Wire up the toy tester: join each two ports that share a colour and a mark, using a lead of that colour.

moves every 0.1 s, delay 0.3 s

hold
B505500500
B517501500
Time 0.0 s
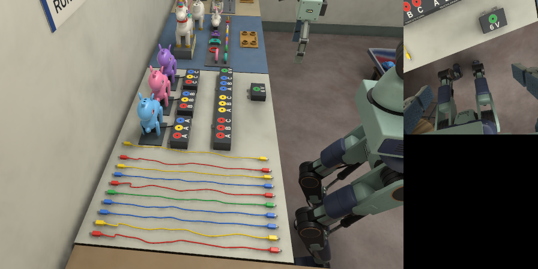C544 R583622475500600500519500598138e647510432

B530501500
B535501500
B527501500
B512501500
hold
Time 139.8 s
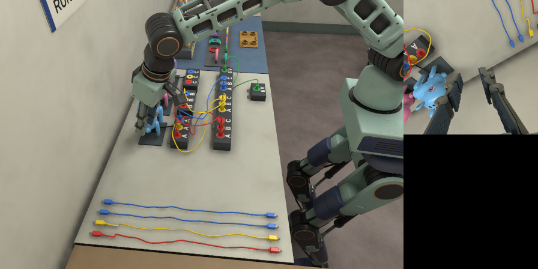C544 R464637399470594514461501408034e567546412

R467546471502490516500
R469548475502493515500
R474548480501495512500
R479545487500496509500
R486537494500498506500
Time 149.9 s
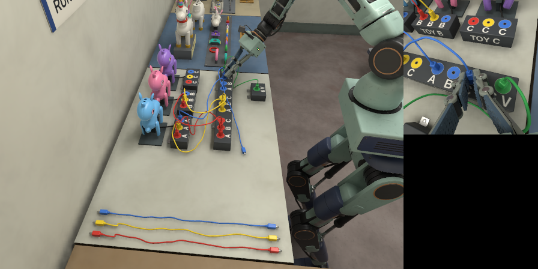C544 R534674525436572471459500591011e592553494

hold
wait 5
R500501499
hold
hold
hold
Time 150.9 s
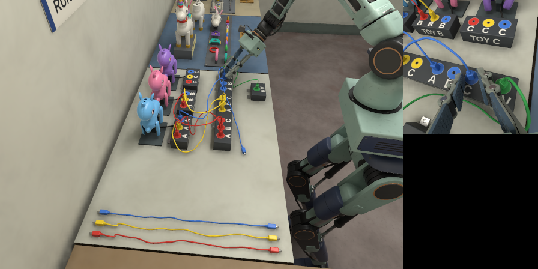C544 R534674525436572471459500591026e592553494

R508490503
R517479506
R525468504500497500500
R526464496500492500508
R518474475500485500500e504483487
R508489455499479500500
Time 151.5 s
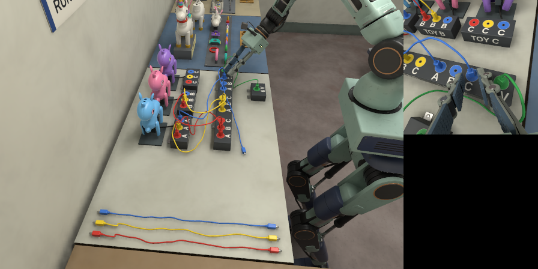C544 R537669527436572472459500591026e594549493

R500499444499477500500
R498503442499477500500
R497504442500478499500
R497505442500479500500
R497505442499480500500e485497483
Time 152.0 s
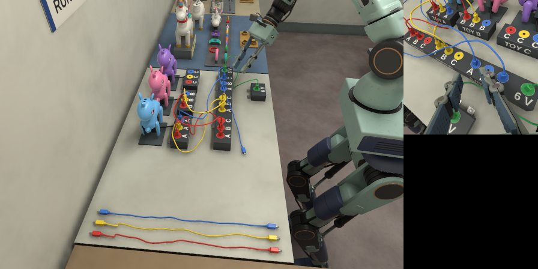C544 R545658510447571454435500576034e596541487

R498506441499480500500e483498481
R497506442500480500500
R497506442500480500500
R497506442499481500500
R497507442499481500500
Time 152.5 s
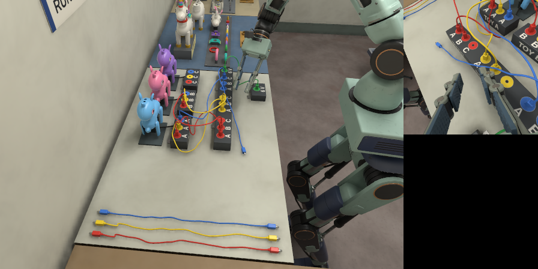C544 R543661478469571437411500545034e589538478

R497509442500480500500e480504477
R497511443500481500500e478507476
R498517449500483500500
R498522459500486500500
R498523475500491500500
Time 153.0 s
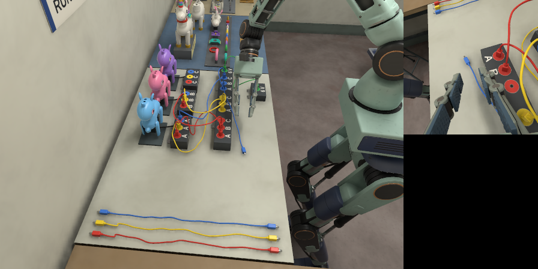C544 R541665446494571430400500509034e580539467

R499521489
R500513497
R500504500500500500500
hold
hold
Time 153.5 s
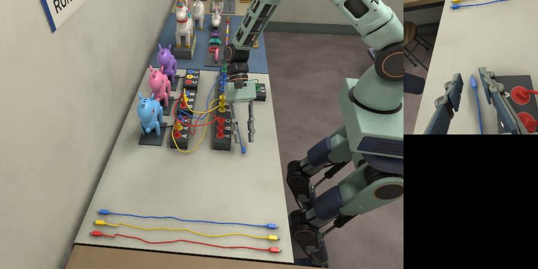C544 R540676428510571430401500487034e569547461

R501506501500500500494
R501513501499500500490
R500515501
R499513501
R500510501
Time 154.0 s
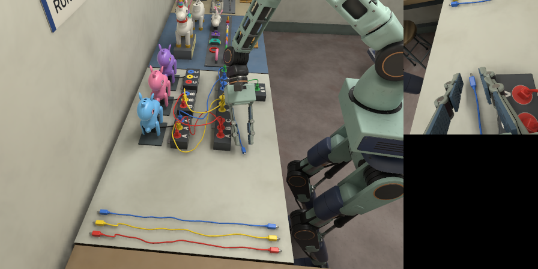C544 R541679428510571430401500486030e568550463

R500506501
R500503500
hold
R500502500501500500490
R500502500501500500490
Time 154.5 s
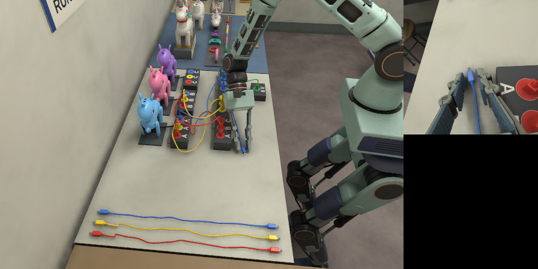C544 R541684428510570429401500486024e566554464

R500502500501500500490
R500501500500500500480
R500501500
hold
hold
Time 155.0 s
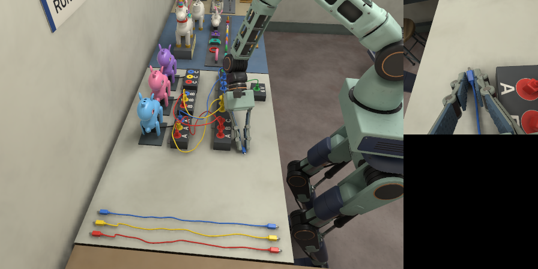C544 R540684428510571430401500486013e566554464

hold
hold
hold
R500487501502501500500e505487491
R498471505504500500500e513473485
R494456513509500501500e522460477
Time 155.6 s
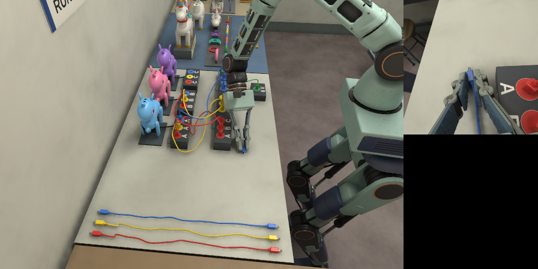C544 R540684428510570430401500486011e566554464

R490449522513500502500e530454471
R487450531518499502500
R483455539521499502500
R479463545522500503500
R478471549523500503500
